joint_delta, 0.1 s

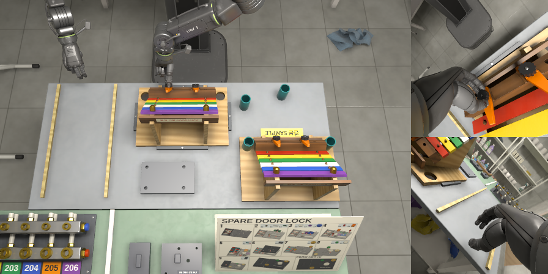R joints -17 72 -3 115 49 -39 22, 449 -374 90, 10 0 -100, 98 20 10, 30, tips 13 18 104, 20 61 105, 5 61 106, -8 34 56, -18 33 50. L joints 91 4 -118 90 75 -57 -80, 506 -49 94, 78 0 -63, 62 14 77, 17, tips 12 -24 104, 19 -53 105, 5 -54 105, -8 -35 47, -18 -35 43. Torso joints 764. Base. Camera 1127 77 1246, -34 1 -94, 1 100 0

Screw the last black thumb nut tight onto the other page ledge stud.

R496507508505506497503499t500500500i500499500m500500500r500500500l499500500 L496387481406538298225486t502486496i499506498m500506498r500500500l500500500 T495 B500500500
